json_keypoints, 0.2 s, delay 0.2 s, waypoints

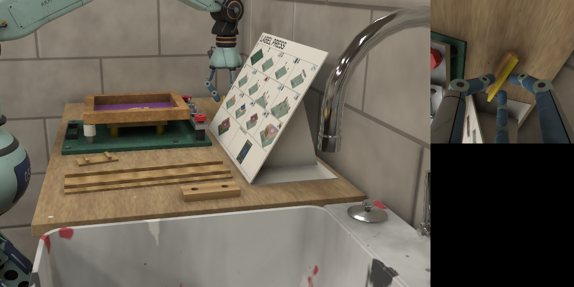R 601 232 70, 0 0 -100, 97 -23 0, 28, tips 0 -22 146, 19 11 147, -19 11 147. Base. Camera 266 -1184 391, 20 93 -30, 98 -21 1
{"arm": {"points": [600.9, 232.1, 190.1, 577.4, 237.3, 70.1, 623.7, 226.5, 70.0], "thumb": [0.0, -21.9, 146.4], "index": [18.7, 11.0, 146.8], "middle": [-18.8, 10.8, 146.7]}, "base": [0.0, 0.0, 0.000]}

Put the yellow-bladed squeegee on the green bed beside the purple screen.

{"arm": {"points": [600.6, 232.3, 180.1, 577.1, 237.2, 60.1, 624.0, 226.5, 60.1], "thumb": [0.0, -22.3, 146.7], "index": [18.9, 11.3, 146.9], "middle": [-19.1, 11.5, 146.9]}, "base": [0.1, 0.3, 0.000]}
